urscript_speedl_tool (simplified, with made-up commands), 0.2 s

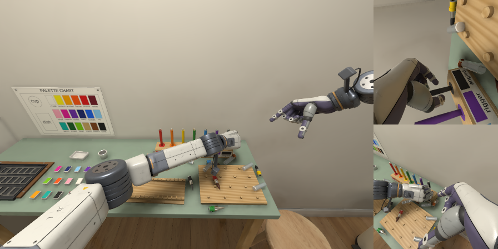R 336 297 445, -56 79 -25, -30 9 95, 72, tips 15 -12 123, 15 106 124, 6 44 74, -10 40 66, -21 39 60. L 191 472 574, 3 54 84, -100 4 1, 12, tips 15 -28 124, 15 -67 125, 7 -42 70, -10 -41 63, -22 -40 57. Base. Camera 557, 0 55 84, 100 0 0

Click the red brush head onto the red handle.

right: speedl(in_tool([0.000, 0.000, 0.000, 0.00, 0.00, 0.00]), a=5)
right: rq_move(64)
right: set_thumb([0.000, 0.000, 0.000])
right: set_index([0.000, 0.000, 0.000])
right: set_middle([0.000, 0.000, 0.000])
right: set_ring([0.000, 0.000, 0.000])
right: set_little([0.000, 0.000, 0.000])
left: speedl(in_tool([0.072, 0.020, -0.116, -0.13, 0.37, -0.14]), a=5)
left: rq_move(225)
left: set_thumb([0.000, 0.000, 0.000])
left: set_index([0.000, 0.000, 0.000])
left: set_middle([0.000, 0.000, 0.005])
left: set_ring([0.000, 0.003, 0.005])
left: set_little([0.000, 0.000, 0.000])
set_base([0.000, 0.000, 0.00])
